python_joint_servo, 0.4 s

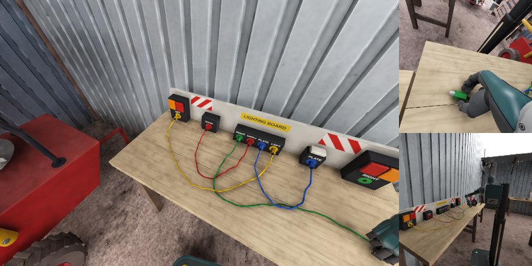R joints 71 82 -99 72 -76 89 34, 321 -563 18, 2 -23 -97, -72 67 -18, 25, tips 16 29 123, 23 69 125, 6 68 124, -10 40 65, -21 39 59. Torso joints 718. Base. Camera 131 11 622, 68 16 -71, 22 -97 0
arm.servo_j([1.240, 1.423, -1.733, 1.255, -1.327, 1.561, 0.591])
arm.gripper.move(0.025)
arm.move_thumb(0.016, 0.029, 0.123)
arm.move_index(0.023, 0.069, 0.125)
arm.move_middle(0.006, 0.068, 0.124)
arm.move_ring(-0.010, 0.040, 0.065)
arm.move_little(-0.021, 0.039, 0.059)
torso.move(0.718)
base.move(0.000, 0.000, 0.000)

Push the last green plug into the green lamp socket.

arm.servo_j([1.267, 1.413, -1.783, 1.242, -1.315, 1.541, 0.578])
arm.gripper.move(0.016)
arm.move_thumb(0.015, 0.031, 0.124)
arm.move_index(0.023, 0.061, 0.125)
arm.move_middle(0.006, 0.062, 0.125)
arm.move_ring(-0.010, 0.040, 0.066)
arm.move_little(-0.021, 0.039, 0.060)
